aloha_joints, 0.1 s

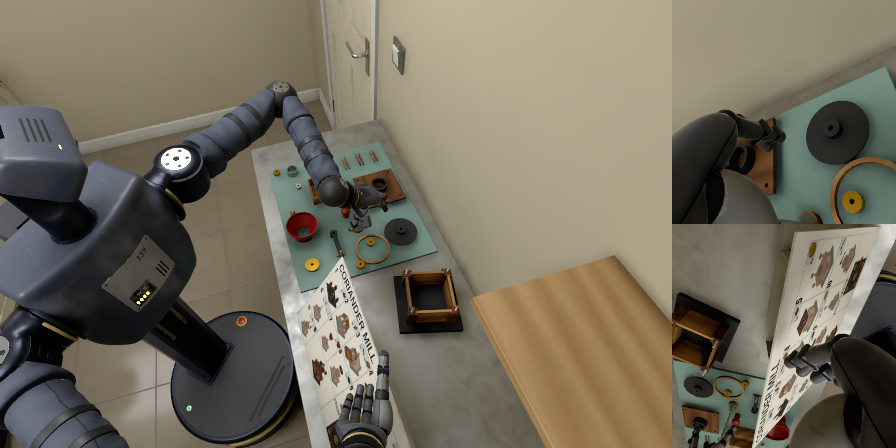R joints 89 14 -61 49 -72 97 -62, 623 8 374, -24 94 -24, 1 -25 -97, 96, tips 15 -12 123, 21 106 124, 4 106 125, -13 107 122, -28 104 102. L joints 80 81 -95 123 46 -92 105, 427 451 149, -7 4 -100, -49 -87 0, 96, tips 15 12 123, 24 -105 124, 6 -106 125, -10 -40 66, -21 -39 59. Torso joints 762. Base. Camera 660 -136 1019, -29 50 -82, 91 41 -7
[1.398, 1.419, -1.653, 2.141, 0.798, -1.611, 1.827, 1.00, 0.015, 0.012, 0.123, 0.024, -0.105, 0.124, 0.006, -0.106, 0.125, -0.010, -0.040, 0.066, -0.021, -0.039, 0.059, 1.547, 0.248, -1.072, 0.860, -1.257, 1.697, -1.085, 1.00, 0.015, -0.012, 0.123, 0.021, 0.106, 0.124, 0.004, 0.106, 0.125, -0.013, 0.107, 0.122, -0.028, 0.104, 0.102, 0.762, 0.000, 0.000, 0.000]

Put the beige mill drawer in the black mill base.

[1.371, 1.480, -1.650, 2.135, 0.841, -1.683, 1.910, 1.00, 0.015, 0.012, 0.123, 0.023, -0.105, 0.125, 0.006, -0.106, 0.125, -0.010, -0.040, 0.066, -0.021, -0.039, 0.059, 1.547, 0.247, -1.072, 0.859, -1.258, 1.697, -1.085, 1.00, 0.015, -0.012, 0.123, 0.021, 0.106, 0.124, 0.004, 0.106, 0.125, -0.013, 0.107, 0.122, -0.028, 0.104, 0.102, 0.762, 0.000, 0.000, 0.000]
